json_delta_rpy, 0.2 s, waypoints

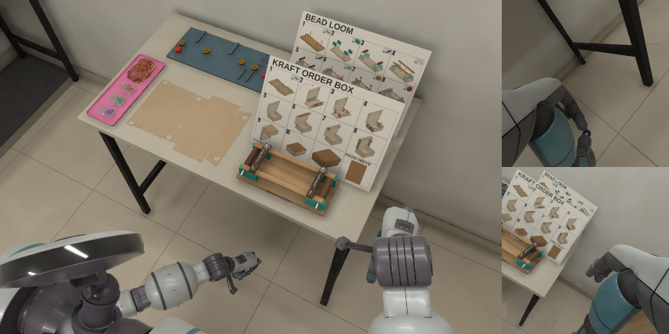R 545 -479 1126, 0 2 -100, 100 0 0, 119, tips 21 -14 152, 30 130 154, 6 130 155. L 606 -65 262, 1 0 -100, -93 38 -1, 2, tips 24 -41 134, 27 -72 136, 9 -55 83. Base. Camera 99 -442 2068, 45 28 -85, 47 -88 -5

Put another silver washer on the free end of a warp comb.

{"right": {"position": {"x": 0.1, "y": 0.3, "z": 0.2}, "rotation": {"roll": -0.1, "pitch": 0.0, "yaw": 0.0}, "thumb": {"thumb_x": 0.0, "thumb_y": 0.1, "thumb_z": 0.0}, "index": {"index_x": 0.0, "index_y": -0.1, "index_z": 0.0}}, "left": {"position": {"x": -12.7, "y": 6.2, "z": 66.3}, "rotation": {"roll": 0.0, "pitch": 0.7, "yaw": -3.0}, "grip": 0.00, "thumb": {"thumb_x": 0.5, "thumb_y": -3.4, "thumb_z": -1.3}, "index": {"index_x": 0.5, "index_y": 3.2, "index_z": -1.4}, "middle": {"middle_x": 0.0, "middle_y": 0.0, "middle_z": -0.1}}}
